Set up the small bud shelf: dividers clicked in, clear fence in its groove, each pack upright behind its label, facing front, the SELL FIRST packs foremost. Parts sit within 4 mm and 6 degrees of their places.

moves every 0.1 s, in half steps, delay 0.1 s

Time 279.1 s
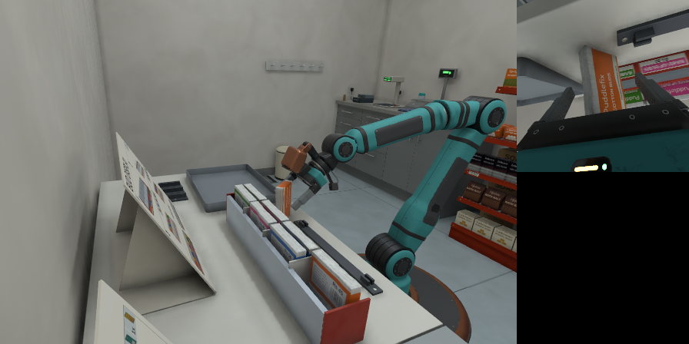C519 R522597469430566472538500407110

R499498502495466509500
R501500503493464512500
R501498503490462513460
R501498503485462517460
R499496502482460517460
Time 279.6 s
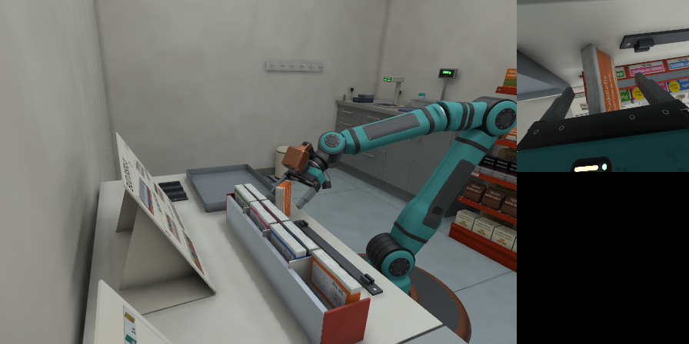C519 R522597469436560451561500421104

R497498501481460519500
R497496501480462518500
R498496503478464517500
R500496504476464516500
R500498504479470511500
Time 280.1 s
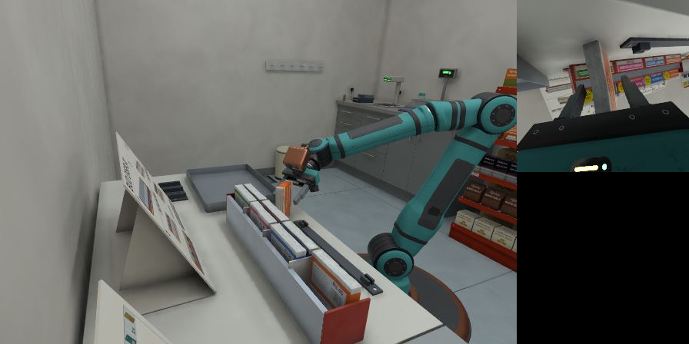C519 R522597470447542426581500442064

R501500503484478507500
R502498501491488504500
hold
hold
hold
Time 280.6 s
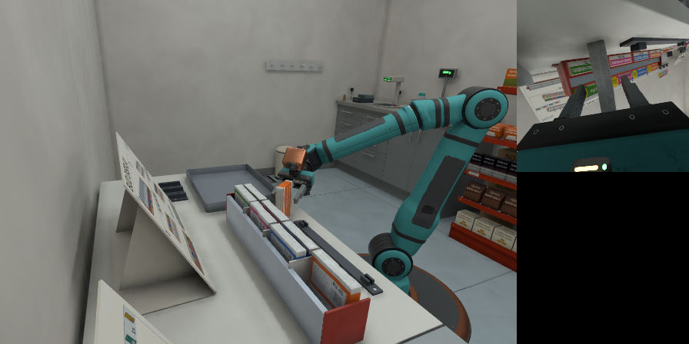C519 R521597470457531415589500455064

R507500497500500500480
R510500495500500500460
R510500495500500500460
R505498499500500500476
hold
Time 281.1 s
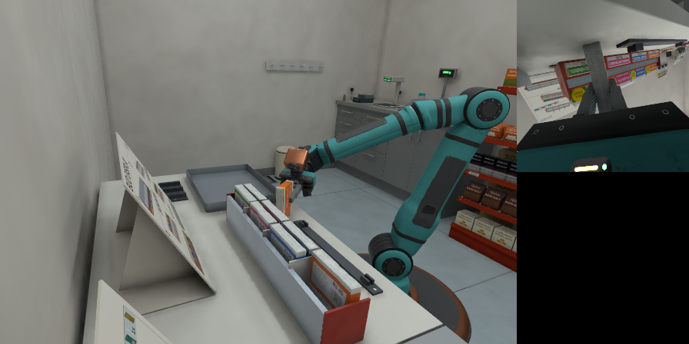C519 R523597469457531415589500455018

R502498501500500500497
hold
R502496501
R501490498507500497500
R499484497516500493500
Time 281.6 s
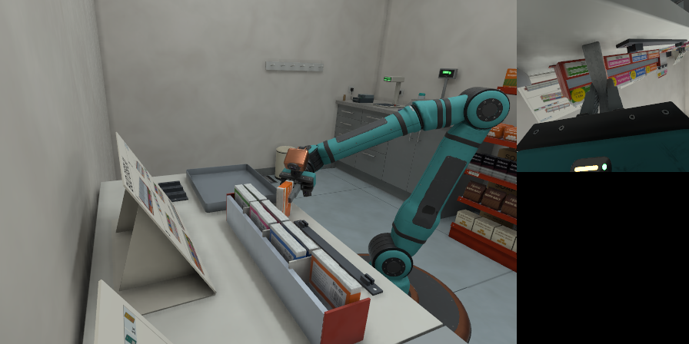C519 R523597469457531415589500455016

R500480493526500488500
R498478492534500483500
R496478491539500482500
R493480491540500480500
R495484490542500481500
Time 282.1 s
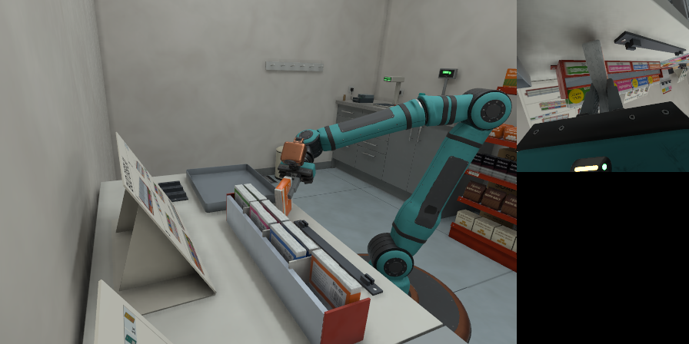C519 R522593467462554425589500455016

R494486487542500481500
R498482476542498481500
R499474462539494482500
R506460436536486482500
R510446413533478485500
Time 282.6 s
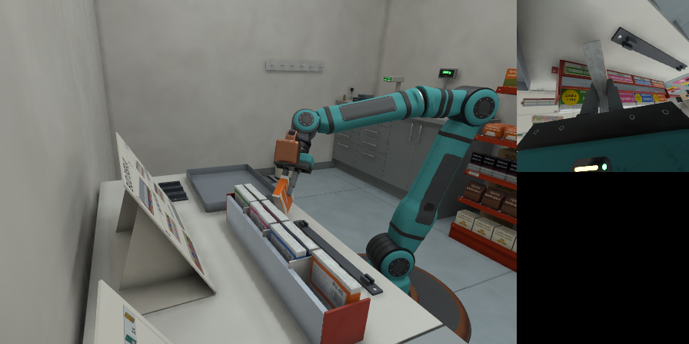C519 R521589461474580446590500457016

R513438396529474487500
R515438390526472488500
R515442385526472488500
R516446384527470490500
R516452381528470491500
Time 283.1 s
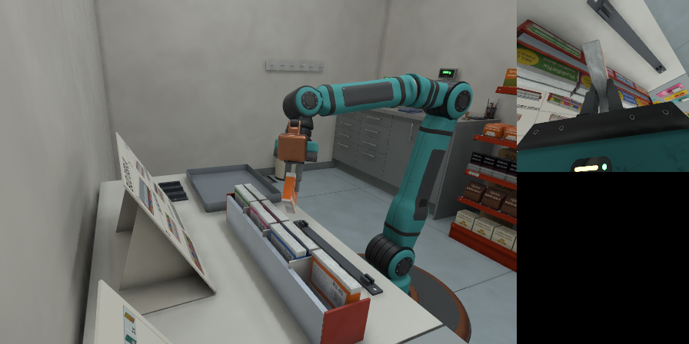C519 R523577438492593463597499475016

R517456379527468493500
R515462378527468493500
R515468378529468494500
R513474377531468495500
R513478377532468498500
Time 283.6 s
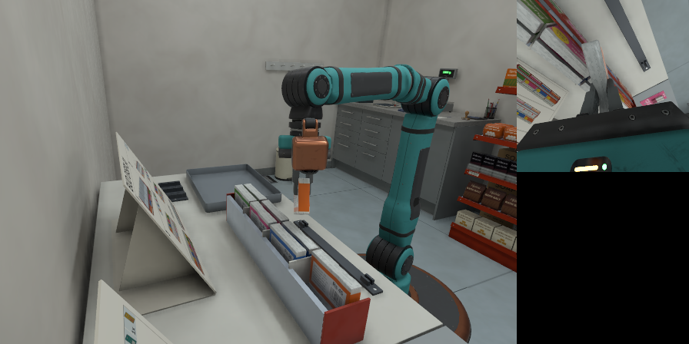C519 R526568411502599486600498499016

R511482376531468500500
R511488376531468500500
R510496375531468502500
R510504375531468502500
R509510380531468507500
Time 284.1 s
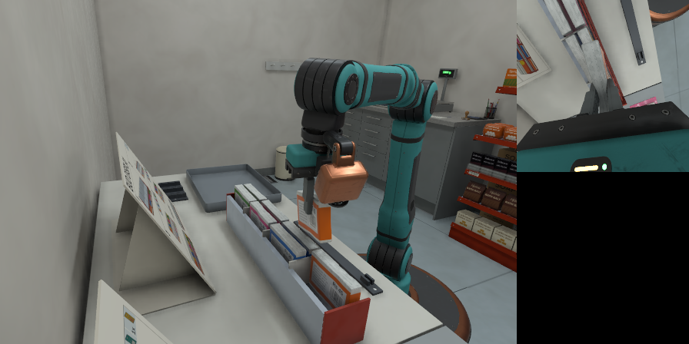C519 R527565382502599511597496523016

R506514389528470508500
R505524419520478505500
R504530451512486503500
R501522482
hold
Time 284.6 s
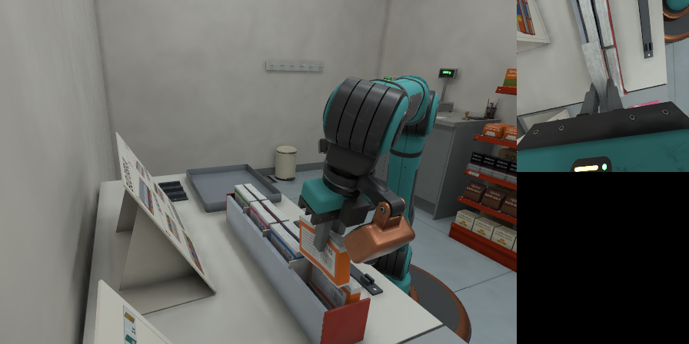C519 R528571363494596528592494539016

hold
hold
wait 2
R500496504
hold
hold
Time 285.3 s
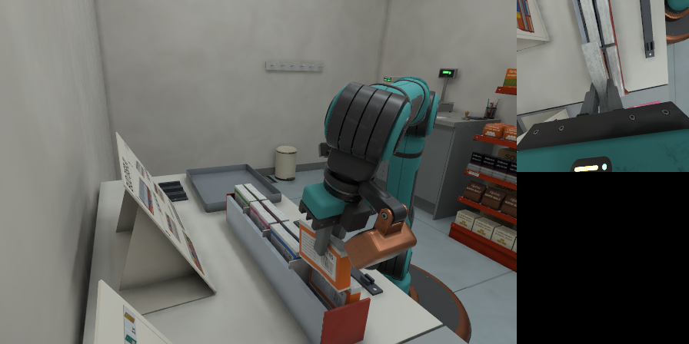C519 R528571362494596528592494539016

hold
R499512502500502500500
R498524503501504498500
R498534503
R498530503502504497500
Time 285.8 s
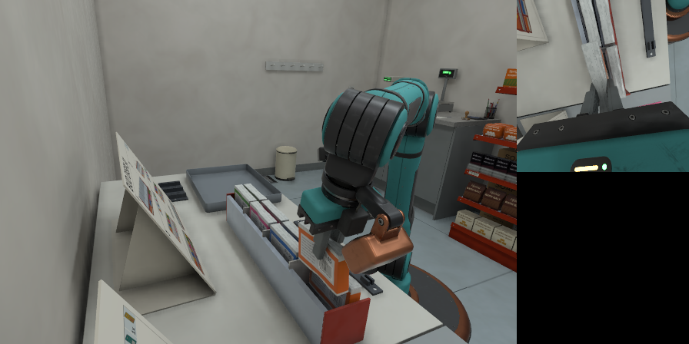C519 R528574362495596529592493538016

R498518508
R496508511
R497512510502500501500
R500522504503500502500
R503542499502500504500
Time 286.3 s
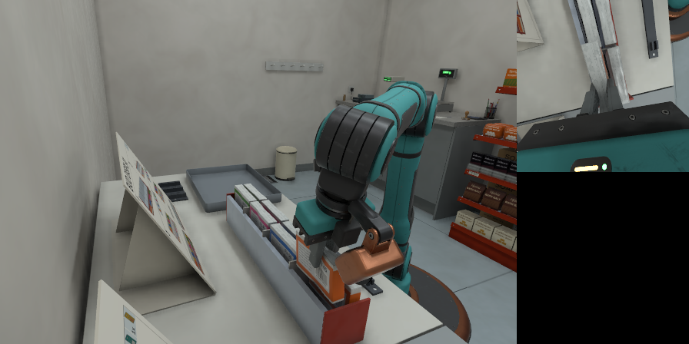C519 R527579364496595530593492537016

R504550498501500505500
R504550500498500508500
R503540502498500508500
R502522504
R501508503498500503508
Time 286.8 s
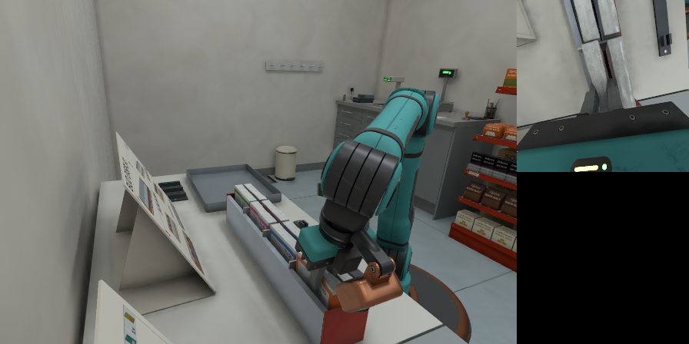C519 R528589363492595530593496537016

hold
R499496502
hold
hold
hold
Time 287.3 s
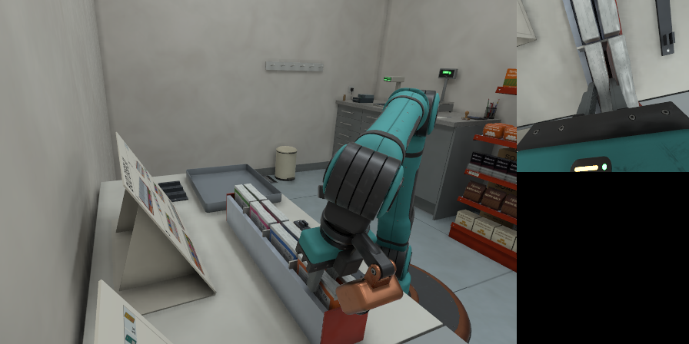C519 R528590363491595530593497537024

hold
hold
R501480503
R501460503
R501436503
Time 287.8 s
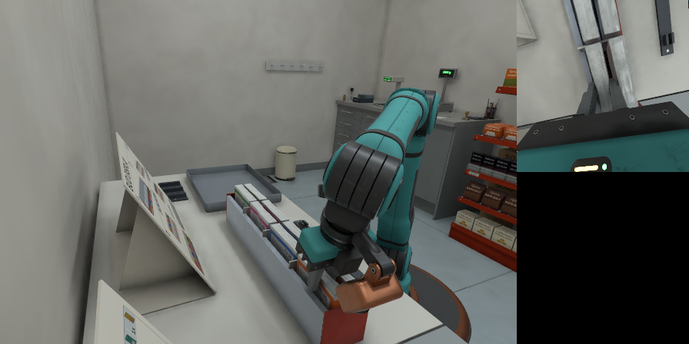C519 R528588363491595530593497537024

R504426505
R515416509
R528412515
R541406520
R547408523500500500540
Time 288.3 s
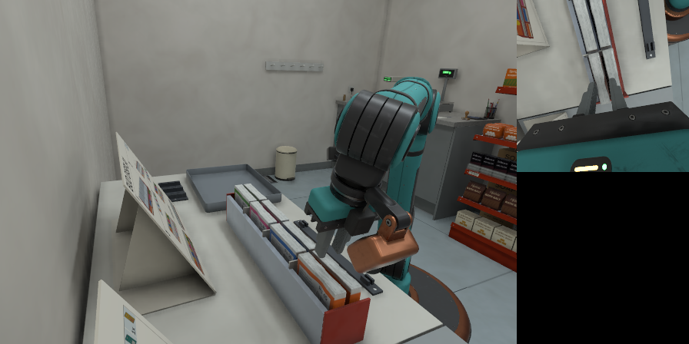C519 R531571364491595530593497537024

R541424520500500500540
R530444516500500500534
R515470509
hold
hold
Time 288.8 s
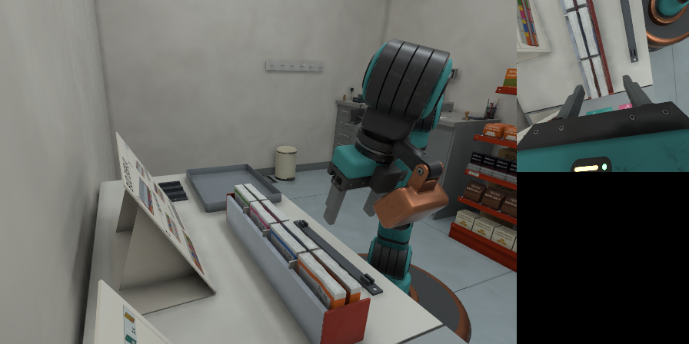C519 R538558367491595530593498537070

hold
hold
hold
hold
hold
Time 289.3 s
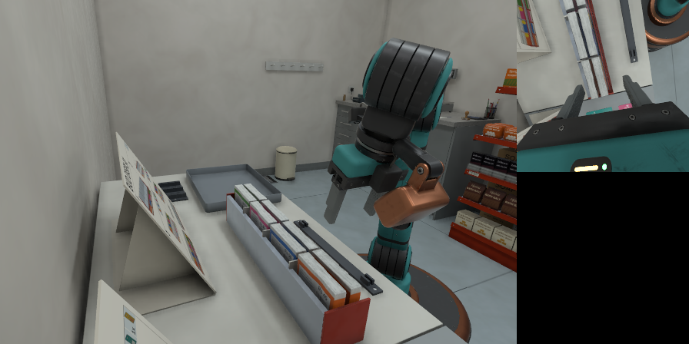C519 R538558368491595530593497537070

hold
hold
hold
hold
hold
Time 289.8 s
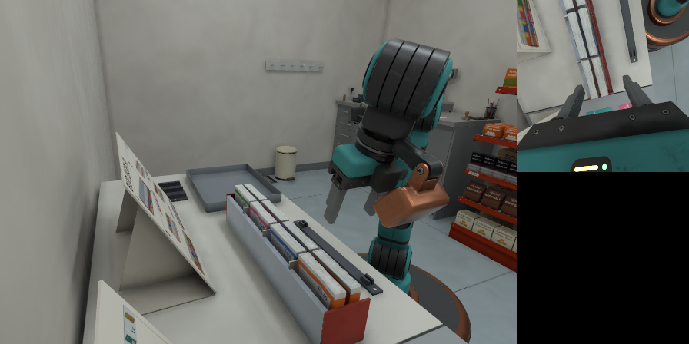C519 R538558368491595530593497537070

done
